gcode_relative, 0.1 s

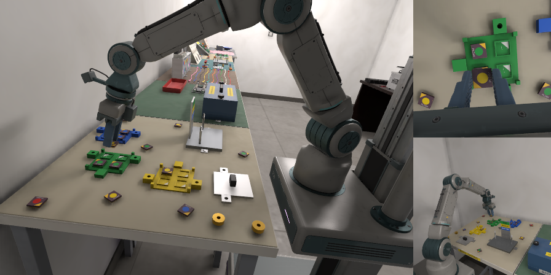R 670 82 88, 25 -1 -97, -3 -100 0, 27. Camera 403 645 393, 2 -90 -43, -99 -7 10

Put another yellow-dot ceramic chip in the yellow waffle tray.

G91 G1 X-28.2 Y6.7 Z-1.1 A0.4 B0.2 C0.2 S23.1
